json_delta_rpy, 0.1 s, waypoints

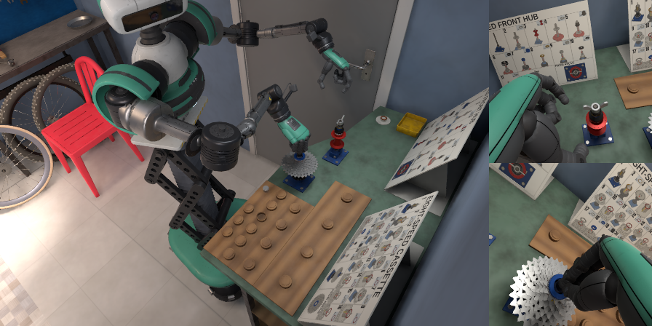R 442 0 167, 1 0 -100, 91 -42 0, 0, tips 14 44 123, 21 47 124, 4 45 121, -10 40 61, -21 39 55. L 525 214 271, -8 -42 -90, -98 19 -1, 40, tips 15 -9 117, 15 -85 118, 6 -43 75, -9 -40 66, -21 -39 60. Base. Camera 567 -792 995, -26 62 -74, 95 28 -10

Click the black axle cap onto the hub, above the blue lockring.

{"right": {"position": {"x": 3.1, "y": -2.7, "z": -5.3}, "rotation": {"roll": -0.1, "pitch": -0.1, "yaw": -0.2}, "thumb": {"thumb_x": 5.3, "thumb_y": 25.6, "thumb_z": -14.1}, "index": {"index_x": -2.1, "index_y": -13.3, "index_z": -6.6}, "middle": {"middle_x": 0.3, "middle_y": -6.8, "middle_z": -4.4}, "ring": {"ring_x": 0.0, "ring_y": 0.5, "ring_z": -3.4}, "little": {"little_x": 0.0, "little_y": 0.5, "little_z": -2.0}}, "left": {"position": {"x": 0.8, "y": -0.2, "z": 0.4}, "rotation": {"roll": 0.3, "pitch": 0.0, "yaw": -0.2}, "thumb": {"thumb_x": 0.5, "thumb_y": -0.5, "thumb_z": 0.0}, "index": {"index_x": 0.4, "index_y": 0.5, "index_z": -0.5}, "middle": {"middle_x": 0.0, "middle_y": 0.0, "middle_z": -0.1}, "ring": {"ring_x": 0.0, "ring_y": 0.0, "ring_z": -0.9}, "little": {"little_x": 0.2, "little_y": 0.1, "little_z": 0.0}}, "base": {"forward": 0.3, "left": 0.4, "turn_left": 0.0}}
